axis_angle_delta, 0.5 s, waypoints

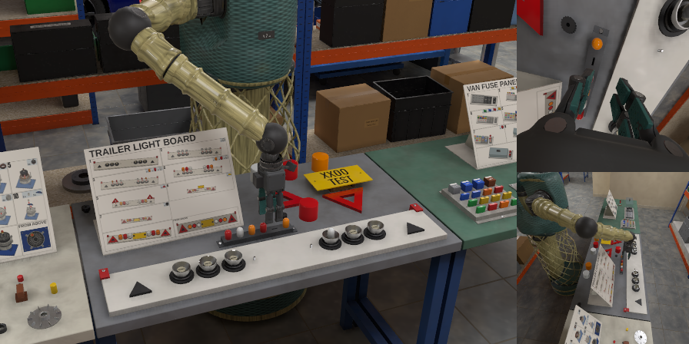R 782 -217 98, 1 0 -100, 100 -2 1, 40. Base. Camera 2149 -792 1058, -81 32 -49, 36 93 1

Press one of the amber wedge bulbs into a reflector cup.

position: -2.8 -4.6 -2.1; rotation: 0.05 1.00 0.00 0.5
base: 0.0 0.0 0.0
